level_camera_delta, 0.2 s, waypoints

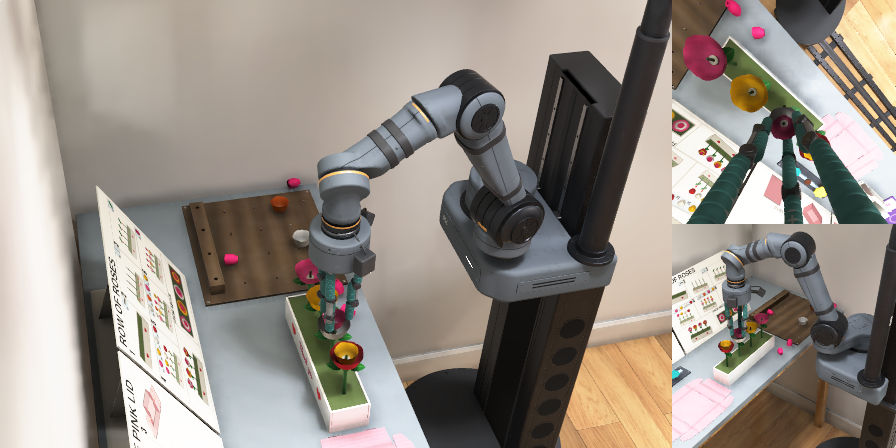R 51 1158 1171, 0 100 1, 98 0 20, 36. Base. Camera 1332, 3 63 77, 100 -5 0

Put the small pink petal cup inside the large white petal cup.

R500506500500500500495 B500500500
